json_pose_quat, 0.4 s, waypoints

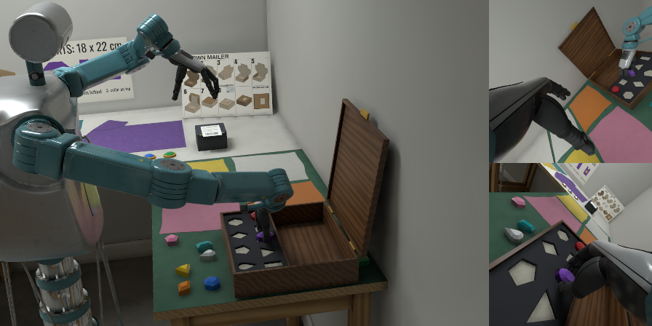R 574 -188 78, 0 0 -100, 7 100 0, 23, tips 16 27 124, 21 65 125, 4 64 125. L 460 119 395, 0 0 -100, -97 24 0, 96, tips 15 12 123, 21 -106 124, 4 -106 125. Base. Camera 233 -1500 899, 20 89 -41, 97 -24 -5
{"right": {"position": [0.574, -0.188, 0.078], "rotation": [0.002, -0.033, -0.999, -0.001], "gripper": 0.023, "thumb": [0.016, 0.027, 0.124], "index": [0.021, 0.065, 0.125], "middle": [0.004, 0.064, 0.125]}, "left": {"position": [0.460, 0.119, 0.395], "rotation": [0.001, -0.615, 0.789, -0.002], "gripper": 0.096, "thumb": [0.015, 0.012, 0.123], "index": [0.021, -0.106, 0.124], "middle": [0.004, -0.106, 0.125]}, "base": [0.000, 0.000, 0.000]}

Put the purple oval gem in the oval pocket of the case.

{"right": {"position": [0.574, -0.188, 0.075], "gripper": 0.008, "thumb": [0.016, 0.038, 0.122], "index": [0.021, 0.058, 0.123], "middle": [0.004, 0.059, 0.124]}}
